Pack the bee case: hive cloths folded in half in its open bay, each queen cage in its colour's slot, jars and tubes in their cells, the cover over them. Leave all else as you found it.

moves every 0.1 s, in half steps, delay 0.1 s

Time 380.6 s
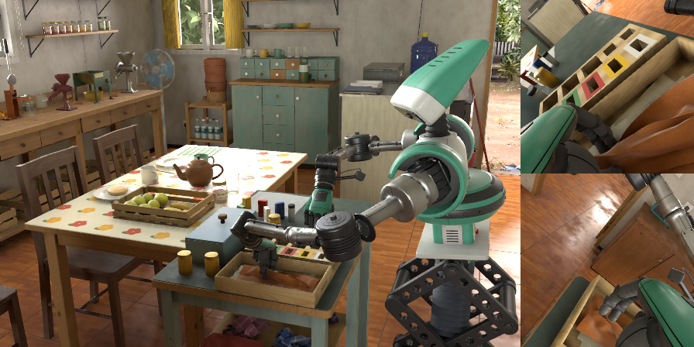C517 R544664620500600500465500406041t515518624i524575626m506575626r490540566l478539559e585622719 L500693621500600501457501410021t515470624i523434625m506434625r491459562l478460556e544629542

L499500494t500504500i500498500m500499500r499500502l500500502
L499500494t500507500i500494500m500495500r499500502
L497500495i500498500m500499500l500500502
L497500495t500508500i500493500m500493500r500500502
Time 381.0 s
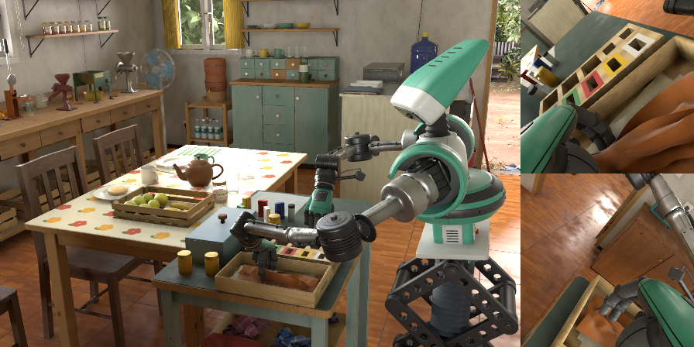C517 R544664620500600500465500406041t515518624i524575626m506575626r490540566l478539559e585622719 L500693620500600501457501410034t515477624i523428625m506429625r490459564l478460558e544629542

L497500495t500503500i500499500m500499500
L499500494t500508500i500494500m500494500r500501501l501501501
L499500494t501505500i500498500m500498500
L497500495t501511500i500493500m500493500
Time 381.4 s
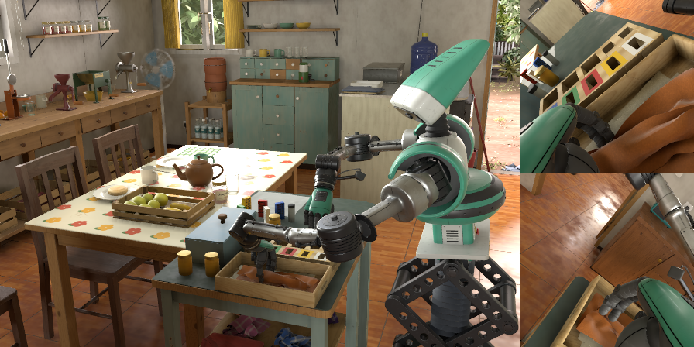C517 R544664620500600500465500406041t515518624i524575626m506575626r490540566l478539559e585622719 L499693619500600501457501410045t515484624i523423625m506423625r490460566l479461560e544629542

L497500495t501506500i500499500m500498500
L497500495t500510500i500494500m500494500
L497500495t500506500i500498500m500498500
L497500495t500511500i500492500m500493500
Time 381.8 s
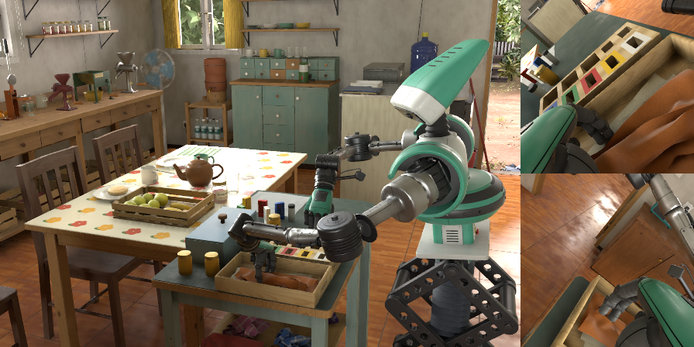C517 R544664620500600500465500406041t515518624i524575626m506575626r490540566l478539559e585622719 L499693617500600500457501410059t515492624i523418625m506418625r490460566l479461560e544629541

L497498495t500511499i500492500m500492500
Lt500510499
hold
L500500500t500498501
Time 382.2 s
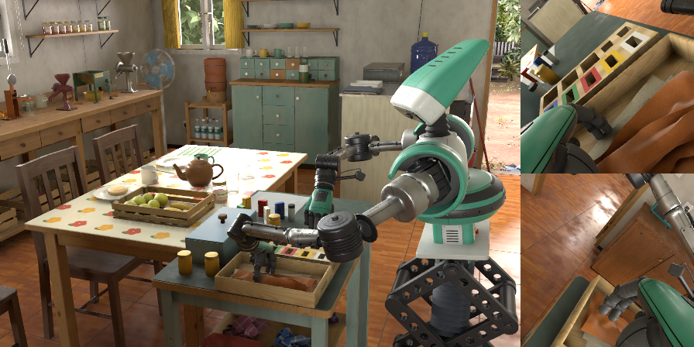C517 R544664620500600500465500406041t515518624i524575626m506575626r490540566l478539559e585622719 L498693617500600501457501410077t515503623i523411626m506411625r490460566l479461560e545629541

Lt500495501
Lt499494501
Lt499495500
Lt499496500
